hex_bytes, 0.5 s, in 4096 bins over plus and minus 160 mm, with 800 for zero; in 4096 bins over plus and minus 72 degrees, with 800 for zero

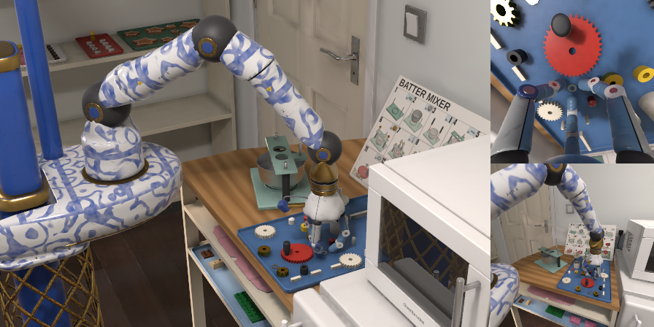R 140 934 1397, -1 100 -1, 46 1 89, 24, tips 0 -20 147, 17 10 146, -17 10 147. Base. Camera 1753, -2 45 89, 100 4 0

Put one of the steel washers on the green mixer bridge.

7FE800820800800800E5C8008448027C77E57FE8367E3802800800800
